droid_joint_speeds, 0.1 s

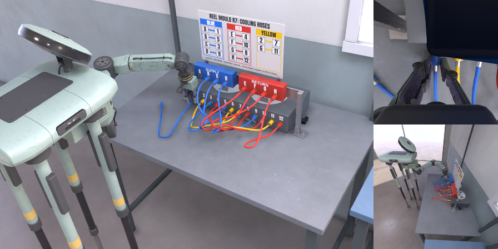R joints -45 101 88 105 -91 -84 -62, 756 -74 64, 20 0 -98, 0 -100 0, 16. Torso joints 613. Base. Camera -605 -1146 1210, 61 51 -60, 57 -81 -11

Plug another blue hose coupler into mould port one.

[0.04, -0.03, 0.01, -0.13, 0.09, 0.06, 0.08, 1.00, 0.000, -0.004, 0.000, 0.00]
